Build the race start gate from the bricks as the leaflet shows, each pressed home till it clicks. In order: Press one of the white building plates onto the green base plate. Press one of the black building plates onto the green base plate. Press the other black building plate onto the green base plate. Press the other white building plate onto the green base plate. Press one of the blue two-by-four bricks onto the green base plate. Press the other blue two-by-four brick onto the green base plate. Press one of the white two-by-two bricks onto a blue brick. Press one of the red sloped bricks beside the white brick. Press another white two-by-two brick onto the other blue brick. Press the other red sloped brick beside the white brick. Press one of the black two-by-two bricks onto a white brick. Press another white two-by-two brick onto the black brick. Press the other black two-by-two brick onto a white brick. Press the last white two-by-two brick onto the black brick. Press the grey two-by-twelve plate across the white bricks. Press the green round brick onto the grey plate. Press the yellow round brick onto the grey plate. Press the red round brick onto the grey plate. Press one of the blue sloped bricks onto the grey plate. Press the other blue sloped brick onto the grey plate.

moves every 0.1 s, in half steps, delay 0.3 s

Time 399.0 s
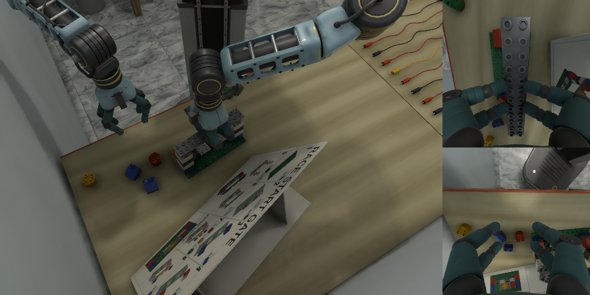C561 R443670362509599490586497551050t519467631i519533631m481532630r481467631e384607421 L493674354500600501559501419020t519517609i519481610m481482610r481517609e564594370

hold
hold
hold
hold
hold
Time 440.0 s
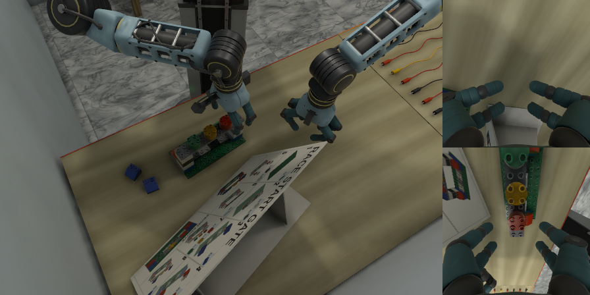C561 R505664362509599510444496583072t518456631i519544631m481542631r481458631e430610386 L554677358500600500582500443033t519525609i519476609m481475609r481524609e607582395

R393502422499608501500
R393516422497610503500
R395528423497608503500
R395546423496608502500
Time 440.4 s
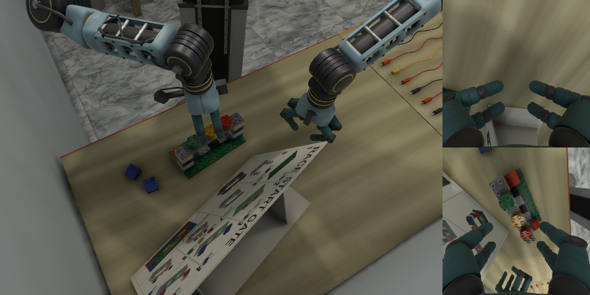C561 R490656351513599504494497600072t518456631i519544631m481544631r481456631e419610389 L554677358500600500582500443033t519525609i519476609m481475609r481524609e607582395

R398566426496604502500
R411586435496592502500
R427598449496574502500
R454596467496548502500
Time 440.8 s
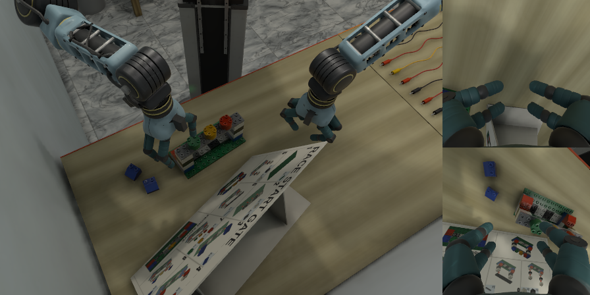C561 R472660336511599495558498582072t518456631i519544631m481544631r481456631e412611393 L554677358500600500582500443033t519525609i519476609m481475609r481524609e608582395

R475588483496526502500
R490568496497510500500
R496548502497504500500
R499526504
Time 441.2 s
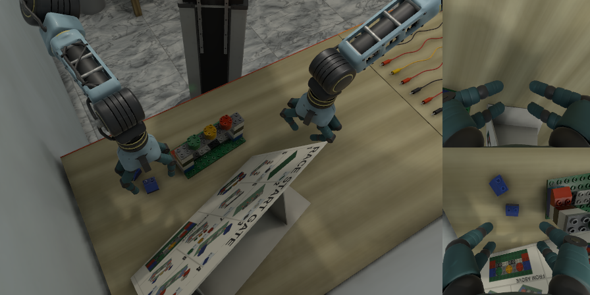C561 R458676326506599489589499545072t518456631i519544631m481544631r481456631e413614396 L554677358500600500582500443033t519525609i519476609m481475609r481524609e607582395

hold
hold
hold
R499500501
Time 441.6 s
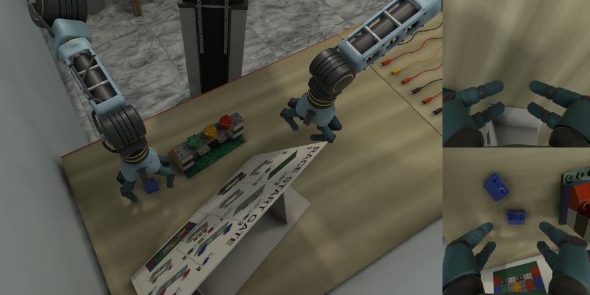C561 R457686325506599488592500540072t518456631i519544631m481544631r481456631e415615396 L554677358500600500582500443033t519525609i519476609m481475609r481524609e607582395

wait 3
R499518501t500513500i500488500m500488500r500512500
R499534501
R499536501t500512500i500488500m500488500r500512500
R499524501t500512500i500488500m500488500r500512500
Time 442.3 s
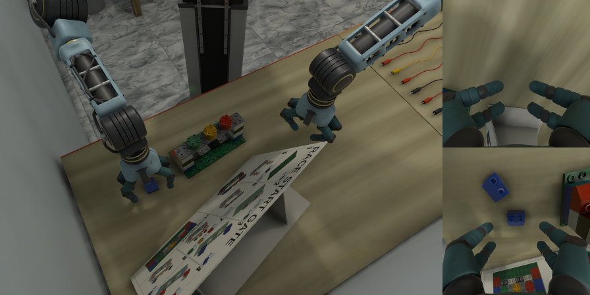C561 R457686325505599487591500540072t518456631i519544631m481544631r481456631e415615396 L554677358500600500582500443033t519525609i519476609m481475609r481524609e607582395

Rt500512500i500488500m500488500r500512500
Rt500512500i500488500m500488500r500512500
R499500504t500501500i500497500m500497500r500503500
Rt500507498i500486496m500487496r500512496
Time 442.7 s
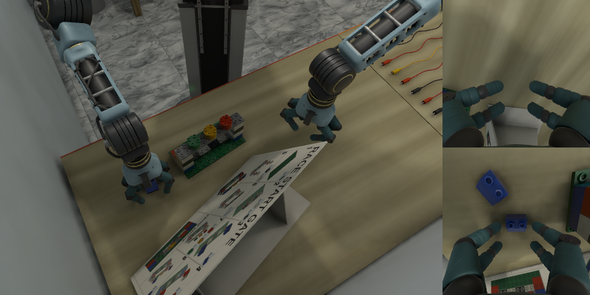C561 R457692325505599487591500540044t518471631i519531631m481531631r481469631e418616396 L554677358500600500582500443033t519525609i519476609m481475609r481524609e607582395

Rt500517492i500471487m500474488r500526488
R499496501t500527487i500461478m500463479r500537479
R500476503500502500500m500473483r500527483
R503452505500510500500t500527488i500460477m500479487r500521487
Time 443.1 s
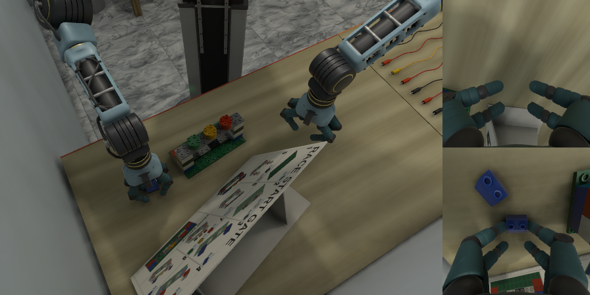C561 R457692325505599487591500540028t518479631i519523631m481520631r481480631e418616396 L554677358500600500582500443033t519525609i519476609m481475609r481524609e607582395

R515426516499538499500
R526412528499568499500
R536408537500592497500e520520526
R541412541500604497500
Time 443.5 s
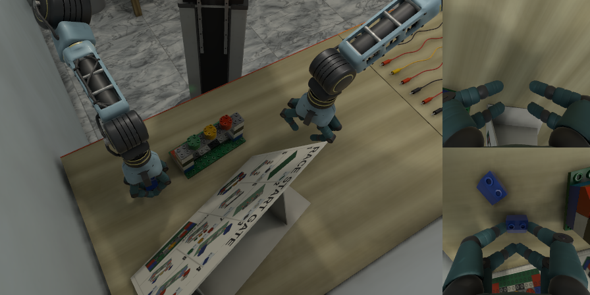C561 R457689325505599487592500539025t518481630i519522631m481505625r481495625e416616397 L554677358500600500582500443033t519525609i519476609m481475609r481524609e607582395

R544420541500608497500
R542428540500608497500
R541440539500602497500
R535454536500592497500t500525489i500461478m500480487r500520488
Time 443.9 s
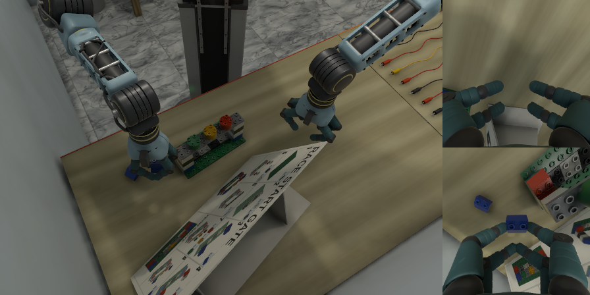C561 R463673331500599485600499491025t518481630i519522631m481505625r481495625e418619401 L554677358500600500582500443033t519525609i519476609m481475609r481524609e607582395

R526486528501570499500
R517514520501546499500
R509532511501524499500
R503534505500510500500
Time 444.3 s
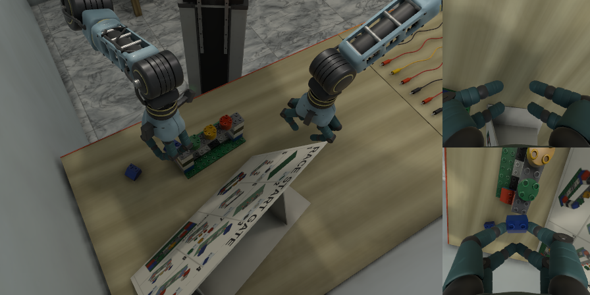C561 R470662337493599487575497434025t518481630i519522631m481505625r481495625e428622404 L554677358500600500582500443033t519525609i519476609m481475609r481524609e607582395

R499522501
hold
R497502503
hold
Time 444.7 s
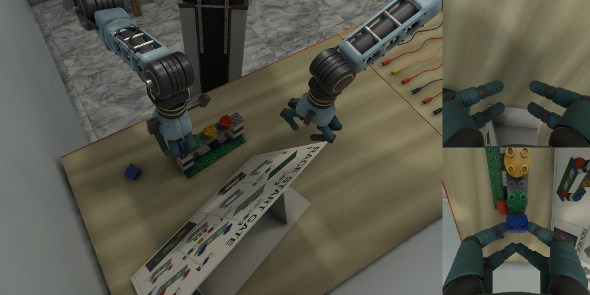C561 R472666340491599490559497419025t518481630i519522631m481505625r481495626e432623406 L554677358500600500582500443033t519525609i519476609m481475609r481524609e607582395

hold
hold
hold
R501502501
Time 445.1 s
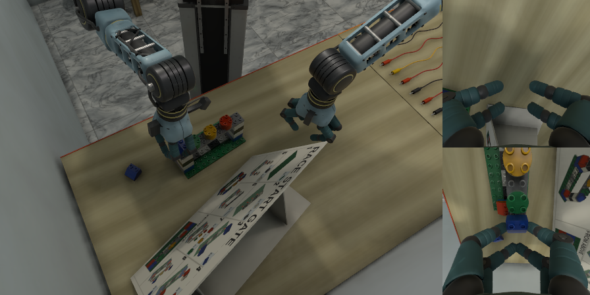C561 R472667340491599489559497420025t518481630i519522631m481505625r481495626e432623407 L554677358500600500582500443033t519525609i519476609m481475609r481524609e607582395

R503504503
R503506503
R502504504
R502502504
R500500503500500500500
hold
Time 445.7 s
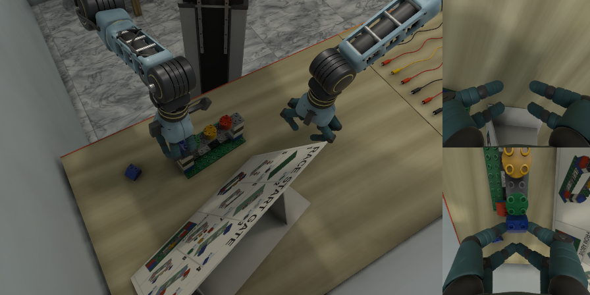C561 R473668340491599489559497420025t518481630i519522631m481505625r481495626e432623407 L554677358500600500582500443033t519525609i519476609m481475609r481524609e607582395

hold
hold
hold
hold
R500506503
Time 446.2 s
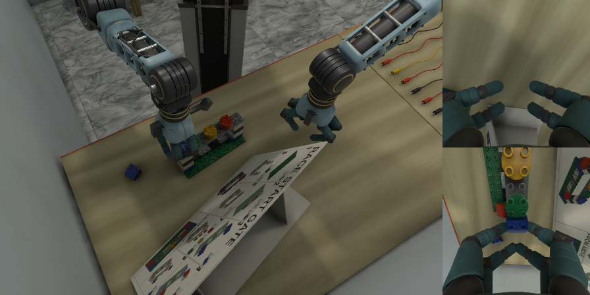C561 R473669340490599490559497420025t518481630i519522631m481505625r481495626e433623407 L554677358500600500582500443033t519525609i519476609m481475609r481524609e607582395

R502512504
R500516503
R497518503
R496520502501500501500
R497522500
hold
